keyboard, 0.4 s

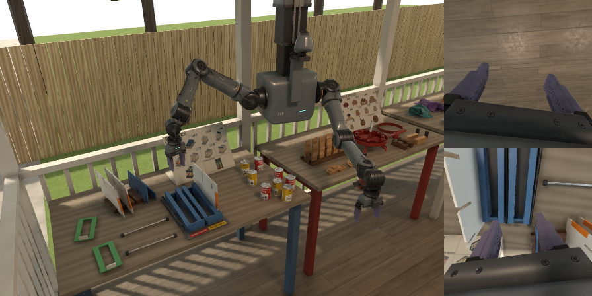R -254 803 1433, 0 100 0, -72 0 -70, 58. L 641 996 1235, 0 100 0, 97 0 24, 94. Base. Camera 1872, -2 44 90, 100 4 0

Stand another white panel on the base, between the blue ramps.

R> a70 r37 s36 q8
